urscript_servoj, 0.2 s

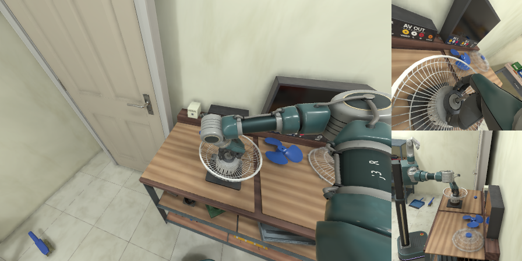R joints 105 44 -114 119 75 -105 152, 462 -206 132, 1 0 -100, 18 -98 0, 53, tips 15 11 124, 25 78 126, 6 79 126, -10 42 56, -22 42 51. Torso joints 715. Base. Camera 136 -15 593, 74 -10 -67, -14 -99 0
servoj([1.8278, 0.7652, -1.9970, 2.0701, 1.3108, -1.8412, 2.6553])
rq_move(113)
set_thumb([0.015, 0.011, 0.124])
set_index([0.025, 0.078, 0.126])
set_middle([0.006, 0.079, 0.126])
set_ring([-0.010, 0.042, 0.056])
set_little([-0.022, 0.042, 0.051])
set_torso([0.715])
set_base([0.000, 0.000, 0.0000])

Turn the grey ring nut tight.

servoj([1.8571, 0.8091, -2.0341, 2.1513, 1.1920, -1.7701, 2.4807])
rq_move(80)
set_thumb([0.015, 0.005, 0.124])
set_index([0.024, 0.087, 0.126])
set_middle([0.006, 0.086, 0.126])
set_ring([-0.010, 0.040, 0.059])
set_little([-0.022, 0.041, 0.055])
set_torso([0.716])
